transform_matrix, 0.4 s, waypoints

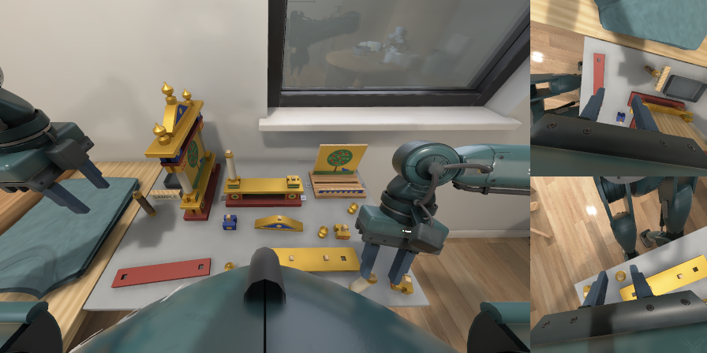R 209 -211 137, -46 9 -88, 20 98 0, 40. L 317 328 231, 0 0 -100, 100 1 0, 48. Base. Head 0 46. Camera 110 0 492, 70 0 -72, 0 -100 0
right matrix: -0.868 0.196 -0.457 0.209 0.174 0.981 0.090 -0.211 0.466 -0.002 -0.885 0.137; gripper: 0.040
left matrix: -0.013 1.000 -0.003 0.317 1.000 0.013 -0.003 0.328 -0.003 -0.003 -1.000 0.231; gripper: 0.048
base: 0.000 0.000 0.000
head: -0.001 0.798

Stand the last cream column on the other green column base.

right matrix: -0.867 0.196 -0.458 0.210 0.175 0.981 0.090 -0.212 0.467 -0.002 -0.884 0.076
left matrix: -0.013 1.000 -0.003 0.317 1.000 0.013 -0.002 0.328 -0.002 -0.003 -1.000 0.231
